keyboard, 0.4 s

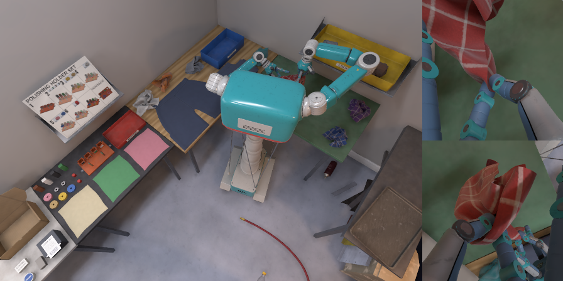R 481 1176 1041, 1 100 -1, -88 1 48, 0, tips 0 -6 125, 83 0 119, 0 7 128, -85 0 118. L 386 1305 1142, 72 54 -44, -46 -10 -88, 0, tips 0 4 125, 81 0 120, 0 -4 127, -80 0 120. Base. Camera 2350, -7 89 45, 100 8 0

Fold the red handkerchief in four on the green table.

R> d14 f14 s13 e7 L> a6 r24 w3 i8 e1 j10
